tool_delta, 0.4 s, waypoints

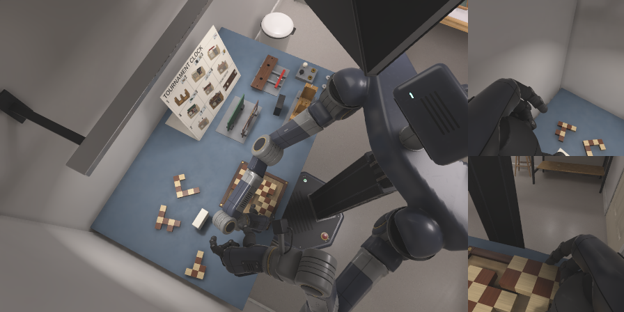R 151 1163 182, 26 82 51, 89 1 -46, 48, tips 15 3 124, 15 86 125, 7 45 63, -10 43 56, -22 41 51. L 3 706 55, -28 77 58, 90 0 43, 39, tips 15 -10 124, 16 -83 125, 6 -44 74, -10 -40 66, -22 -40 59. Base. Camera 1208, 2 94 34, 100 -2 0

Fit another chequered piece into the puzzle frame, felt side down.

R498499501500501500485t502523499i502478498m500500500r500500500l501499500 L500500500500500500501t500500500i500500500m500500500r500500500l501500500 B500500500
